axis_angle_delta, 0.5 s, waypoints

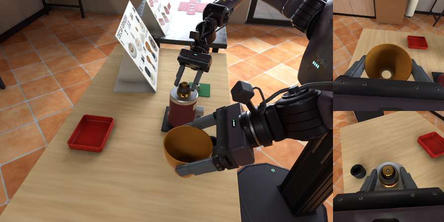R 522 -134 170, 46 65 -60, 82 -58 0, 51. L 604 229 284, 79 -24 -56, -29 -96 0, 94. Base. Camera 693 513 641, -12 -74 -67, -99 15 2

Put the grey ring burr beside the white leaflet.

right position: 0.0 0.0 0.6; rotation: 0.06 -0.95 0.31 0.1; gripper: 3.1
left position: 0.0 0.0 0.0; gripper: 8.8
base: 0.0 0.0 0.0
